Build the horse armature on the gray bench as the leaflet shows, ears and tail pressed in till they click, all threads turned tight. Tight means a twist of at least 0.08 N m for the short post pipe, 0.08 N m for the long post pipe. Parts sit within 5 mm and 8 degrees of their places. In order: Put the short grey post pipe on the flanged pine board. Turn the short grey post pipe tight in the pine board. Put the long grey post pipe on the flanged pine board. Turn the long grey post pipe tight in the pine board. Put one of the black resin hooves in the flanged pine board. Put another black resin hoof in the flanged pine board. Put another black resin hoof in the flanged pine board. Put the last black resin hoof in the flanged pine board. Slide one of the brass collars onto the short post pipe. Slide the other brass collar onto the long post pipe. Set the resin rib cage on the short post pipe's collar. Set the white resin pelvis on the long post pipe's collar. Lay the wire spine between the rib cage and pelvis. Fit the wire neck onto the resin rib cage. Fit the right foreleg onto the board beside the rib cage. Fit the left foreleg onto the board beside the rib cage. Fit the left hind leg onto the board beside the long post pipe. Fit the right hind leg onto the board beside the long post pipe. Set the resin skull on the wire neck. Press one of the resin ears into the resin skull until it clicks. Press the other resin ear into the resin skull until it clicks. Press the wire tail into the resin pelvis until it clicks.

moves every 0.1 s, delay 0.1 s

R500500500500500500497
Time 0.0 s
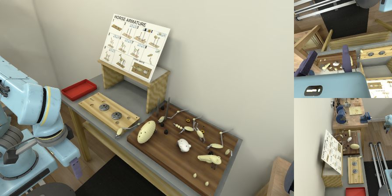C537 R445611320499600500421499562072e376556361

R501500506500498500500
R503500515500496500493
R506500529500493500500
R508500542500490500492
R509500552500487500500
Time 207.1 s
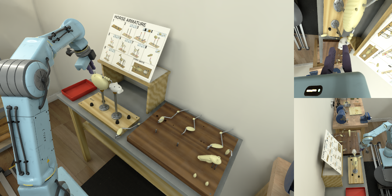C537 R443602434525594522512474596019e427560342

B500437500
B500440500
B501446500
B501453500
B500461500
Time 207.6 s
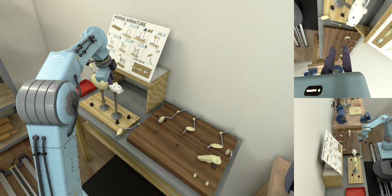C537 R471602412525594522512474596019e457560319

B500469500
B500479500
B500490500
hold
hold
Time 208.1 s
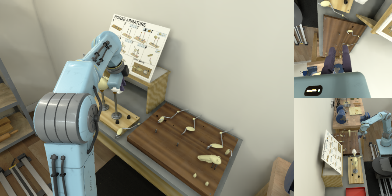C537 R481602404525594522512474596019e465560312

hold
hold
R498508499500498498500
R495517497500496495500
R492528495500494492500
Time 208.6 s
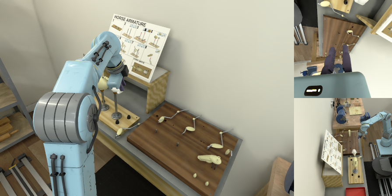C537 R480605404526594523509474596019e464560311

R490538494500492489500
R487546493500490487500
R485550492499489485500
R485550492499489485500
R485552493500488485500
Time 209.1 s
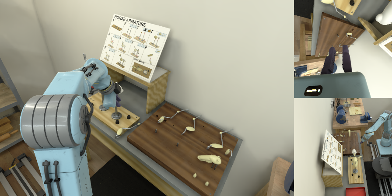C537 R474628400543585529486474596019e459559309

R485551492500488485500
R485551492499488485500
R485551492500489485500
R485551492500489485500
R486546493500490487500
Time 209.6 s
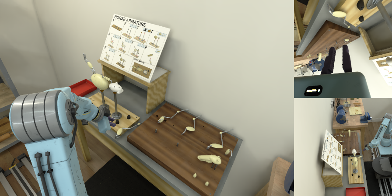C537 R466656396557571542458481589019e446565319

R489541495500491488500
R494533498500493491500
R500526501500495494500
R506519504
R508514506500499499500
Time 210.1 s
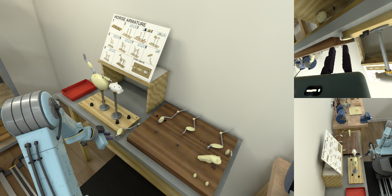C537 R463675395562560550444489582019e434575329

R506507505500500499500
R502502502
hold
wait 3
R499500500
R499500501
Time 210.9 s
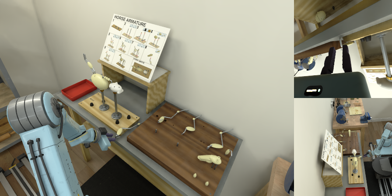C537 R465677397563559551444490582019e433577331

hold
hold
hold
R505503502499500499497
R511507505499500499492
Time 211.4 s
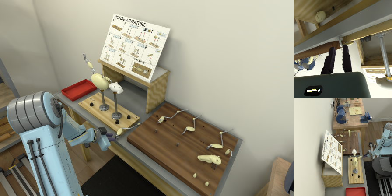C537 R465678397563559550444490582017e433577332

R513508505500500499500
R510507503
R505504501
hold
hold
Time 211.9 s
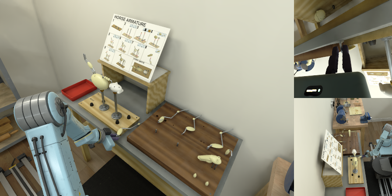C537 R469681399563559550443491582011e434580335

R500500500500500500489
hold
hold
hold
hold
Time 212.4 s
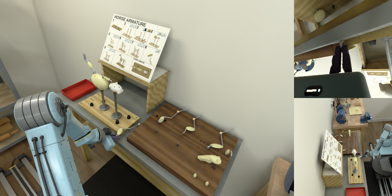C537 R469681399563559550443491582004e434580335

hold
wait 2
R496496503
R493491506
R493487506
R495482505
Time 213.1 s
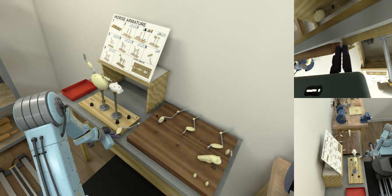C537 R468679400563559550443491582004e434579334

R499475503500500501500
R504469502499501503500
R513466503499502509500
R520469505499504515500
R524468508499505519500
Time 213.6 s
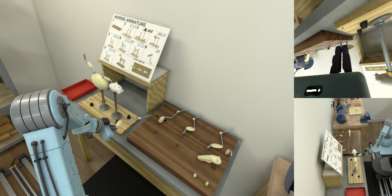C537 R469665402560563548445489583004e442570326

R525467508498505520500
R526465508498506520500
R527465508498506521500
R526466508498505521500
R528464509499506522500
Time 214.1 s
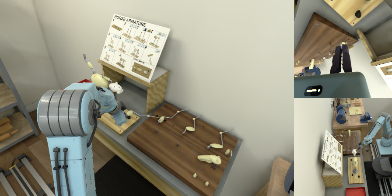C537 R484645407535586538464475590004e468562317

R529462509498506523500
R530460509498506524500
R532458510498507525500
R531458510498507525500
R531458510498507525500
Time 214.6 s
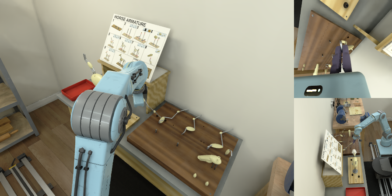C537 R499623412499595531489469594004e484564320

R529461508498506523500
R525467508498505520500
R518479507498504516500
R513491505498503512500
R509502503499502507500
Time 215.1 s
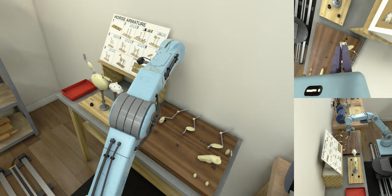C537 R512605417469591529508473596004e497573329

R506511502499502504500
R503518501
R501524501499501502500
R501525501
R501523500
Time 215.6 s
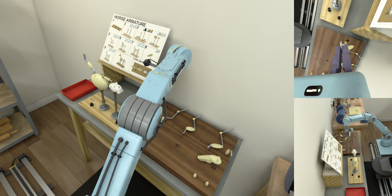C537 R515613418461588528513475596004e501576331

R500515499
hold
hold
hold
hold
R500501501502500499500
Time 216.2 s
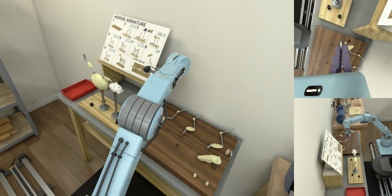C537 R515618418462588528513475596004e501575330

R500502501504499499500
R500503500506499498500
R501503500507500497500
R500503500506500498500
R500504500505499499500
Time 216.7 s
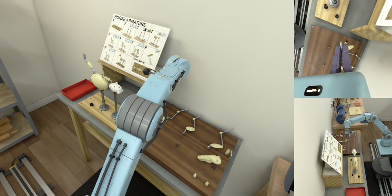C537 R515620418464586536511466593004e500572326

R500504500503499499500
R501504500
R501505501
R501506501500500500500
R500505500
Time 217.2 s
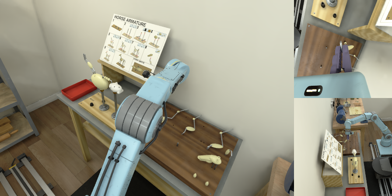C537 R515622419464585538510463592004e500572326

R500505500
R501506501
R501506501
R500505500
R500504500
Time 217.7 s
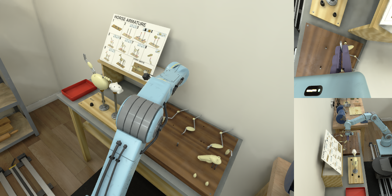C537 R515625419464585538510463592004e500572326

R500505501
R501506501
R500505500
R500505500
R500504501
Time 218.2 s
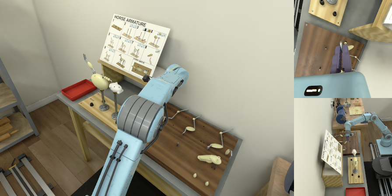C537 R515628419464585538510463592004e501573327

R500500500
hold
hold
hold
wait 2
R500500501500500500517
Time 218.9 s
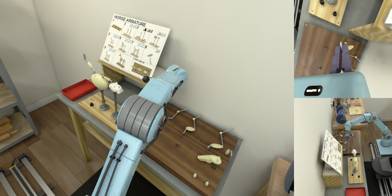C537 R515628419464585539510462592004e501573327

hold
hold
hold
hold
R501498501
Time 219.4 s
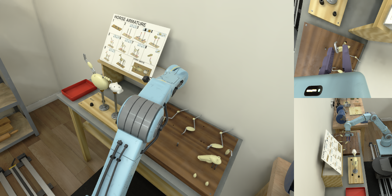C537 R515628419464585538510462592023e501573327

R502495502
R503492500
R504489496
R506487494
R505488494
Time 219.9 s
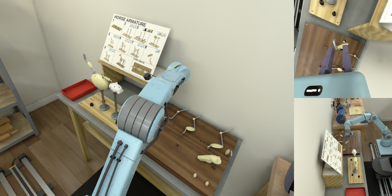C537 R517623418464585539510462592023e501573326

R503492496
hold
hold
hold
R498501498497491496500
R496502497494483492500
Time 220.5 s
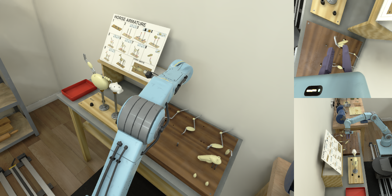C537 R518621417464585538510462592023e501572325

R495504496492477489500
R495504495491475488500
R495503495491474487500
R494503495491473487500
R495503495490473487500
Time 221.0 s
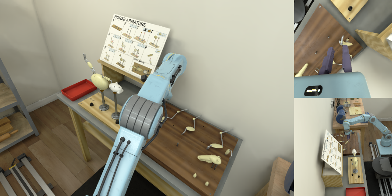C537 R516623415474596510460480589023e500578335

R496503495490474487500
R496502496491474488500
R496502496491474487500
R497502497490474487500
R497501496490474487500
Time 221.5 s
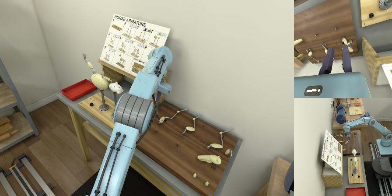C537 R514624412500599487420508560023e493581341

R497501497491474487500
R497501497491474487497
R497500498491474487500
R497500499491474487500
R497500499491474487500
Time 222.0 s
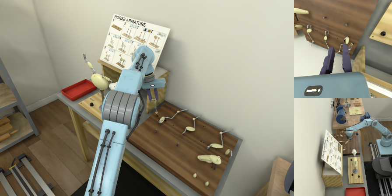C537 R513624411530593479407533517020e486579342

R496500499491474488500
R496500499491475488500
R496500500491474487500
R496500501491474487500
R496499500491474487500
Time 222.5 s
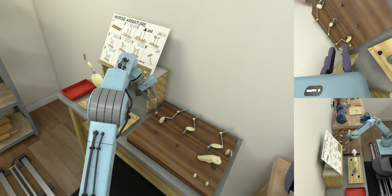C537 R511624410560579487423553466020e478574337

R495499501491474488500
R495499501491474488500
R495500501491474488500e497490484
R495500501492475488500
R499501502493478489500
